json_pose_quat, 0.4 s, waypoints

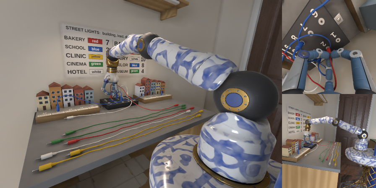R 731 45 60, 13 0 -99, 94 33 13, 4, tips 0 -7 132, 9 7 133, -10 6 133. Base. Camera -44 341 279, 80 -55 -25, -56 -83 4
{"arm": {"position": [0.731, 0.045, 0.060], "rotation": [0.053, 0.580, 0.812, 0.041], "gripper": 0.004, "thumb": [0.000, -0.007, 0.132], "index": [0.009, 0.007, 0.133], "middle": [-0.010, 0.006, 0.133]}, "base": [0.000, 0.000, 0.000]}

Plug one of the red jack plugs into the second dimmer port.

{"arm": {"position": [0.731, 0.044, 0.046], "rotation": [0.052, 0.580, 0.812, 0.039], "gripper": 0.001, "thumb": [0.000, -0.006, 0.130], "index": [0.004, 0.002, 0.129], "middle": [-0.003, 0.002, 0.129]}}
